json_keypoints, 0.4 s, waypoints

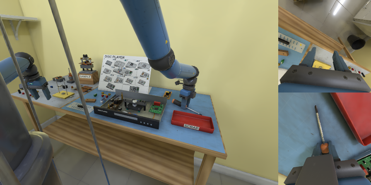R 323 -648 13, 0 0 -100, -44 90 0, 27. L 505 181 94, 20 -2 -98, 25 97 3, 57. Base. Camera -269 -182 436, 87 -24 -43, -26 -97 1
{"right": {"points": [322.6, -648.5, 132.9, 332.8, -669.0, 12.8, 312.4, -627.3, 12.9]}, "left": {"points": [480.4, 183.6, 211.3, 514.2, 218.3, 95.0, 495.4, 144.2, 92.6]}, "base": [0.0, 0.0, 0.000]}

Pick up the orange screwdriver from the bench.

{"right": {"points": [325.1, -647.0, 148.9, 334.5, -665.6, 28.8, 315.6, -627.9, 28.9]}, "left": {"points": [482.9, 168.6, 229.2, 531.0, 197.6, 116.5, 499.7, 128.0, 111.2]}, "base": [-0.1, 0.0, 0.001]}
